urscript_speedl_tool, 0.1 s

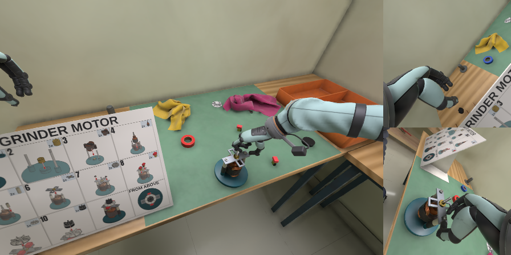R 180 412 318, 0 100 0, -96 0 29, 9, tips 14 24 90, 14 55 91, 5 36 62. L -344 179 276, 0 100 0, 22 0 -98, 23, tips 13 -22 104, 20 -57 105, 5 -57 106. Base. Camera 506, 1 69 73, 100 -2 0

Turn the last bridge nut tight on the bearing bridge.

speedl(in_tool([0.002, 0.004, -0.002, 0.01, 0.00, -0.02]), a=5) # right
rq_move(224) # right
set_thumb([0.000, 0.000, 0.000]) # right
set_index([0.000, 0.000, 0.000]) # right
set_middle([0.000, 0.000, 0.000]) # right
speedl(in_tool([0.000, 0.000, 0.000, 0.00, 0.00, 0.00]), a=5) # left
rq_move(183) # left
set_thumb([0.000, 0.000, 0.000]) # left
set_index([0.000, 0.000, 0.000]) # left
set_middle([0.000, 0.000, 0.000]) # left
set_base([0.000, 0.000, 0.00])
